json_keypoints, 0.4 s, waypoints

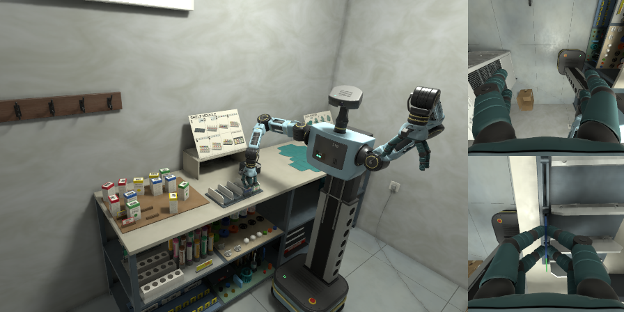R 348 -354 81, 0 0 -100, 4 -100 0, 0, tips 19 -6 130, 19 6 130, -19 6 131, -19 -6 130. L 341 438 582, 0 0 -100, 0 -100 0, 112, tips 19 66 131, 19 -66 131, -19 -66 131, -19 66 131. Base. Camera 1420 785 969, -58 -71 -40, -79 61 6
{"right": {"points": [347.8, -354.3, 201.1, 347.3, -344.4, 81.1, 348.1, -364.4, 81.1], "thumb": [18.7, -6.4, 130.2], "index": [18.6, 6.3, 130.4], "middle": [-18.6, 6.4, 130.5], "ring": [-18.6, -6.2, 130.5]}, "left": {"points": [341.6, 438.4, 701.5, 341.5, 372.4, 581.6, 341.5, 504.1, 581.4], "thumb": [18.6, 66.1, 131.1], "index": [18.6, -66.1, 131.0], "middle": [-18.6, -66.1, 131.0], "ring": [-18.6, 66.1, 131.0]}, "base": [0.0, 0.0, 0.000]}

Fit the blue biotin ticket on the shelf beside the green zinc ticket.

{"right": {"points": [348.7, -354.5, 194.3, 348.3, -344.7, 74.3, 349.2, -364.6, 74.3], "thumb": [18.7, 10.8, 121.1], "index": [18.6, -21.2, 111.8], "middle": [-18.6, -21.9, 110.8], "ring": [-18.6, 21.4, 111.3]}, "left": {"points": [342.1, 438.6, 701.2, 342.0, 372.6, 581.3, 342.0, 504.3, 581.2]}, "base": [0.1, 0.0, 0.000]}
